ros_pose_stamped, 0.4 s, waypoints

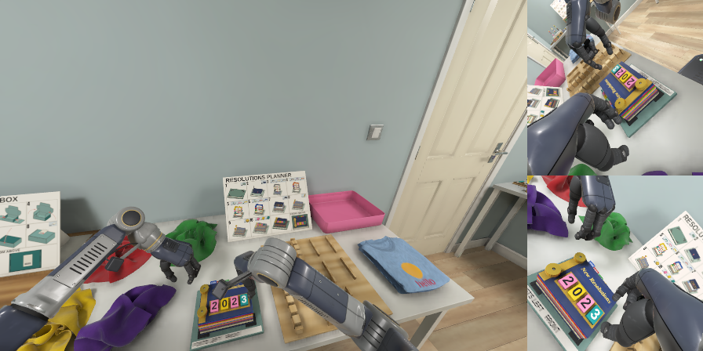R 455 -38 126, 1 0 -100, 95 33 1, 23, tips 15 20 125, 15 74 126, 7 43 74, -10 40 66, -22 38 59. L 533 150 107, 0 0 -100, 18 98 0, 34, tips 15 -22 124, 23 -71 126, 6 -71 125, -10 -40 66, -22 -39 59. Base. Head -12 24. Camera 124 -19 618, 89 -19 -41, -21 -98 0
right_pose: {position: {x: 0.4548, y: -0.0380, z: 0.1259}, orientation: {x: 0.581, y: 0.814, z: 0.003, w: 0.001}}
right_gripper: {position: 0.0229}
right_thumb: {thumb_x: 0.0153, thumb_y: 0.0205, thumb_z: 0.1246}
right_index: {index_x: 0.0151, index_y: 0.0735, index_z: 0.1259}
right_middle: {middle_x: 0.0066, middle_y: 0.0433, middle_z: 0.0735}
right_ring: {ring_x: -0.0100, ring_y: 0.0399, ring_z: 0.0657}
right_little: {little_x: -0.0215, little_y: 0.0384, little_z: 0.0585}
left_pose: {position: {x: 0.5332, y: 0.1502, z: 0.1069}, orientation: {x: -0.088, y: -0.996, z: 0.001, w: 0.001}}
left_gripper: {position: 0.0341}
left_thumb: {thumb_x: 0.0151, thumb_y: -0.0222, thumb_z: 0.1243}
left_index: {index_x: 0.0233, index_y: -0.0714, index_z: 0.1256}
left_middle: {middle_x: 0.0058, middle_y: -0.0713, middle_z: 0.1253}
left_ring: {ring_x: -0.0103, ring_y: -0.0401, ring_z: 0.0659}
left_little: {little_x: -0.0217, little_y: -0.0389, little_z: 0.0594}
base: {forward: 0.0000, left: 0.0000, turn_left: 0.000}
head: {pan: -0.210, tilt: 0.420}

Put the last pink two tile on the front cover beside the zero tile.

right_pose: {position: {x: 0.4653, y: -0.1390, z: 0.1350}, orientation: {x: 0.429, y: 0.903, z: -0.001, w: 0.002}}
right_gripper: {position: 0.0235}
right_thumb: {thumb_x: 0.0154, thumb_y: 0.0211, thumb_z: 0.1247}
right_index: {index_x: 0.0151, index_y: 0.0737, index_z: 0.1259}
right_middle: {middle_x: 0.0066, middle_y: 0.0434, middle_z: 0.0737}
right_ring: {ring_x: -0.0100, ring_y: 0.0400, ring_z: 0.0655}
right_little: {little_x: -0.0214, little_y: 0.0390, little_z: 0.0589}
left_pose: {position: {x: 0.5332, y: 0.1501, z: 0.1069}, orientation: {x: -0.088, y: -0.996, z: 0.000, w: 0.001}}
left_gripper: {position: 0.0342}
left_thumb: {thumb_x: 0.0153, thumb_y: -0.0221, thumb_z: 0.1243}
left_ring: {ring_x: -0.0104, ring_y: -0.0401, ring_z: 0.0658}
left_little: {little_x: -0.0214, little_y: -0.0389, little_z: 0.0595}
base: {forward: -0.0001, left: 0.0001, turn_left: 0.000}
head: {pan: -0.210, tilt: 0.418}
